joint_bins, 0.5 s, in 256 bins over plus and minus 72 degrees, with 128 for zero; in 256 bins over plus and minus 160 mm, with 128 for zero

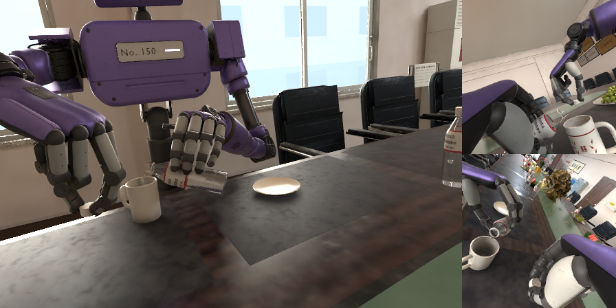R joints 77 47 -65 95 88 -66 -17, 812 -266 135, 0 0 -100, 50 87 0, 21, tips 26 56 217, 41 101 219, 11 105 219, -18 75 98, -39 73 89. L joints 18 14 -48 126 -25 -49 54, 693 -62 117, 61 -45 -65, -69 9 -72, 53, tips 28 -41 218, 36 -120 219, 7 -120 219, -22 -119 213, -48 -119 191. Torso joints 381. Camera 1380 -196 334, -89 36 -26, 40 91 -9

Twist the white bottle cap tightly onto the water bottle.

128 128 128 128 128 128 128 8 128 128 128 128 128 128 128 128 128 128 128 128 128 128 128 122 125 134 126 131 136 141 57 128 128 128 128 128 128 128 128 128 128 128 128 128 128 128 128
